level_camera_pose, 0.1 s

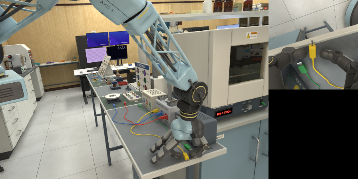R 161 452 601, -4 99 11, -100 -4 2, 27, tips 0 -26 158, 30 124 158, 0 24 160, -30 122 159. Camera 1308, -2 27 96, 100 8 0
R540613400496599511400496502027t500500500i500500500m500500500r500500500

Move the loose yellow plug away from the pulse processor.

R540613400497599510400496502022t500504500i500501499m500497500r500502498
